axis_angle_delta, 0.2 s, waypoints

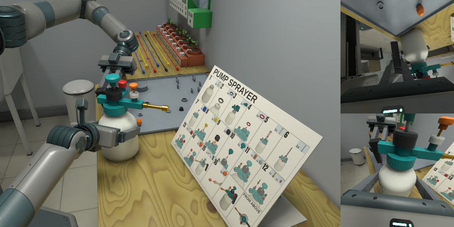R 457 189 93, 2 91 -42, 100 -2 0, 117. L 364 280 146, 1 -88 -48, 100 -3 7, 24. Base. Camera 836 -485 593, -25 82 -51, 96 29 0

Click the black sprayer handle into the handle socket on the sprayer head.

right position: 0.0 0.0 0.0; rotation: -0.37 0.84 0.40 0.1; gripper: 10.7
left position: -1.1 -2.5 0.9; rotation: -0.76 0.62 0.20 7.4; gripper: 0.0
base: 0.0 0.0 0.0
